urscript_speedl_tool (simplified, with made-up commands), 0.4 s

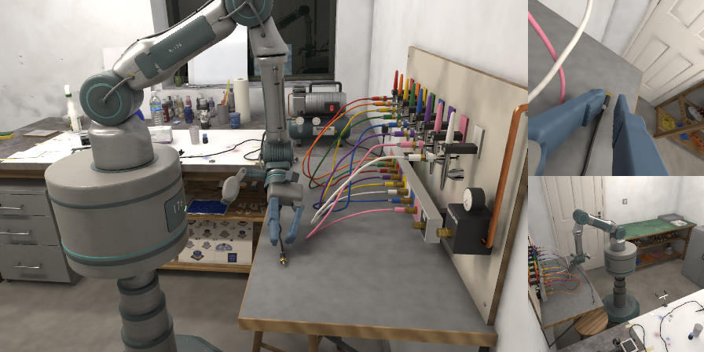R 12 471 764, -5 52 -85, -98 -20 -7, 19. Base. Camera 1363, -2 38 92, 100 4 0

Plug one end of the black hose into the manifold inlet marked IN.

speedl(in_tool([-0.013, -0.015, 0.079, -0.02, 0.00, 0.01]), a=5)
rq_move(202)
set_base([0.000, 0.000, 0.000])
